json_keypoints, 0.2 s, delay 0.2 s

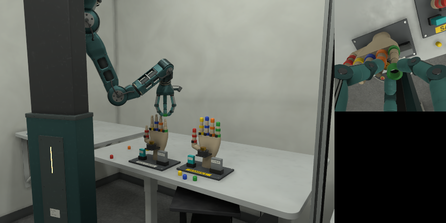R 346 -262 262, 0 0 -100, -93 -37 0, 23, tips 0 -19 153, 17 10 152, -17 10 153. Base. Camera -947 -744 459, 93 34 -14, 34 -94 0
{"arm": {"points": [346.0, -261.9, 382.5, 365.9, -254.0, 262.5, 326.3, -269.6, 262.4], "thumb": [0.0, -19.0, 152.6], "index": [17.3, 10.0, 152.4], "middle": [-17.1, 9.9, 152.6]}, "base": [0.0, 0.0, 0.000]}

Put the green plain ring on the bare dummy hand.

{"arm": {"points": [345.1, -260.9, 372.4, 357.9, -255.7, 252.4, 332.5, -265.9, 252.4], "thumb": [0.0, -19.2, 152.7], "index": [6.4, 3.0, 147.6], "middle": [-6.0, 2.8, 147.6]}, "base": [0.0, 0.0, 0.001]}
